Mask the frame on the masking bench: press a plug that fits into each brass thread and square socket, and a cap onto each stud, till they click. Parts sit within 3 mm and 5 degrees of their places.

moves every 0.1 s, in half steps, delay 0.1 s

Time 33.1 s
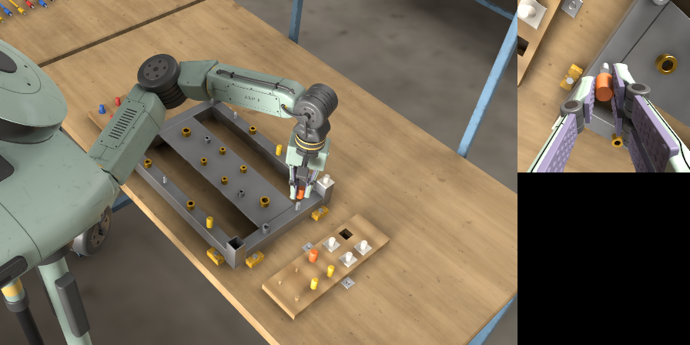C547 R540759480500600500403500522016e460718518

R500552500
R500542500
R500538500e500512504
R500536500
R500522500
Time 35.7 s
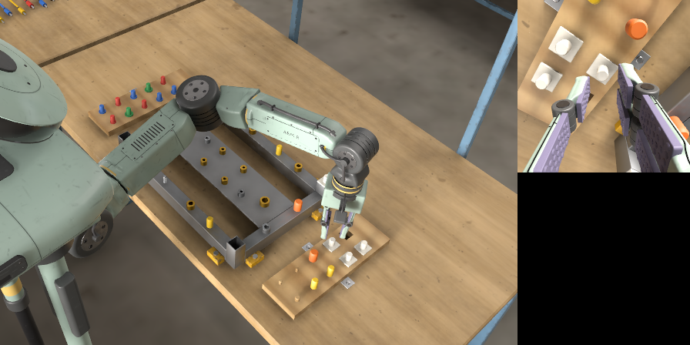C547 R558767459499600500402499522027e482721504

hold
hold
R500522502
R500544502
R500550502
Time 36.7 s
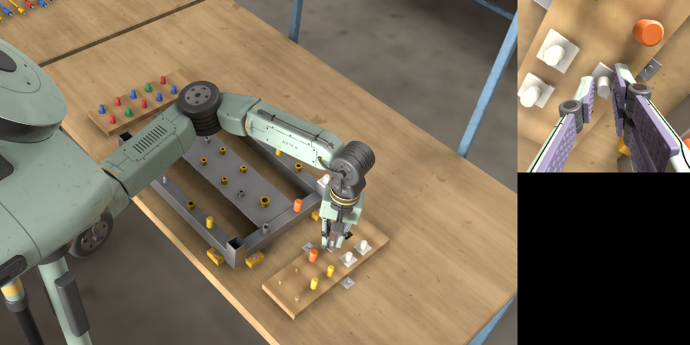C547 R558776459500600500403500522014e482726506

hold
hold
R500476500
R496452500e495470492
R478436496
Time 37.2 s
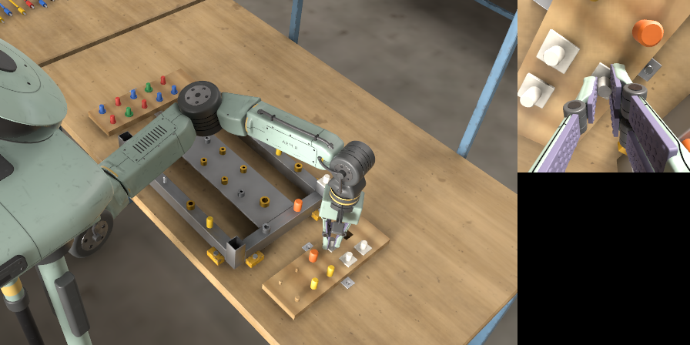C547 R558775459500600500402500522012e482726506

R451436490
R425448484
R406460481
R396470480e440474531
R394474480500500502500
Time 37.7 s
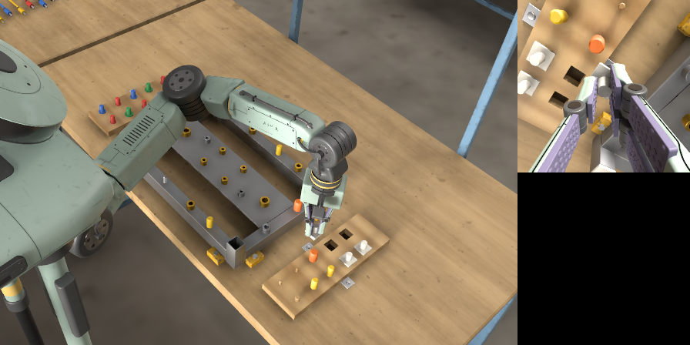C547 R544761456501600500403501522012e474717510

R390474478
R392476478
R394478478
R404480479
R421490484
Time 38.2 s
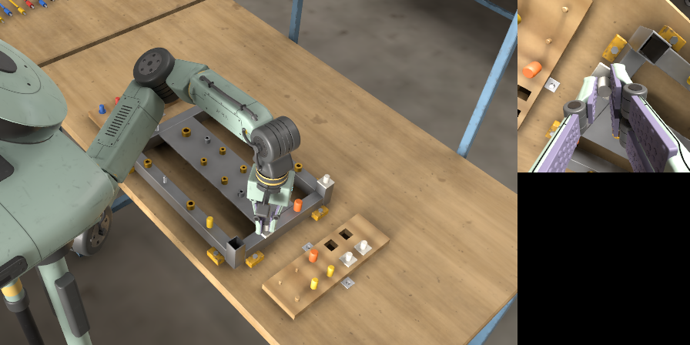C547 R517754451501600500403501522012e458712517

R441500489e469494510
R467504495
hold
hold
hold
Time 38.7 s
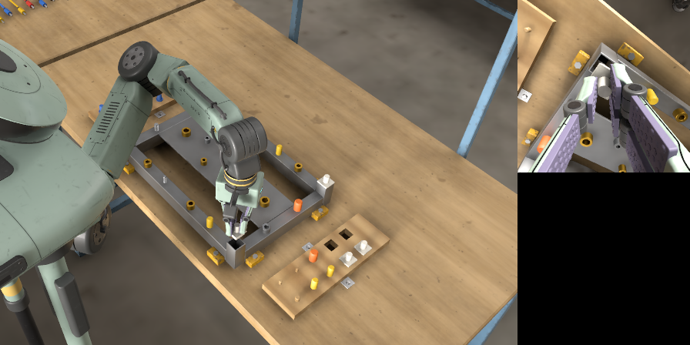C547 R504753448500600500402500522012e451711519

R500524500
R500548500
R500552502
R500540500
R498532500
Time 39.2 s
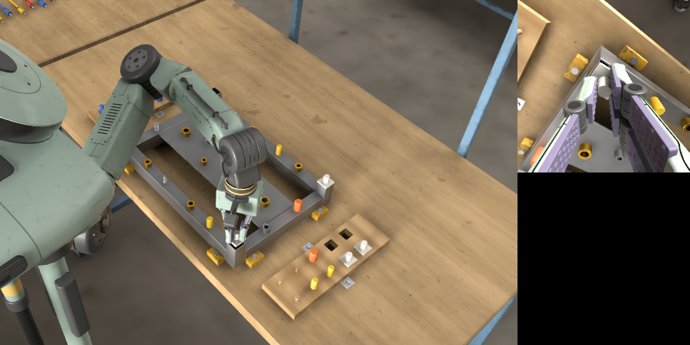C547 R504760448500600500403500522012e452714520

R500530500
R500524500
hold
hold
R498510502
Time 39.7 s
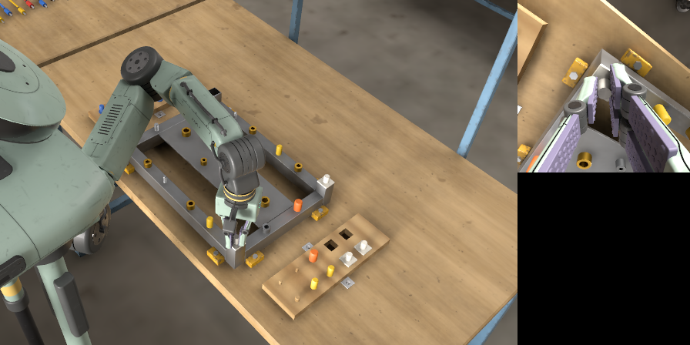C547 R504764448500600500403500522011e452716521

R498502502500500500512
hold
hold
R498502502
R498498502500500502510
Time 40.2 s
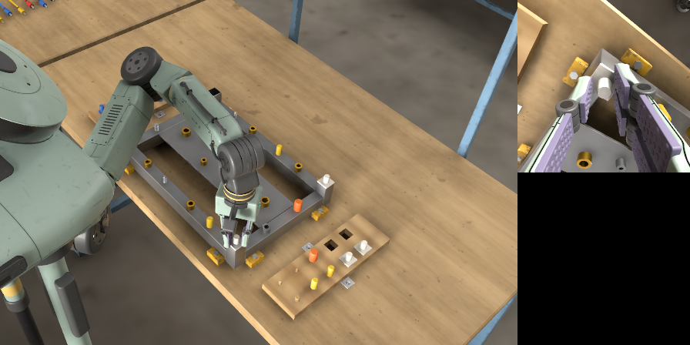C547 R504764448501600500403501522023e452716521

R500478502
R506456500
R532456500
R562476499
R588500501
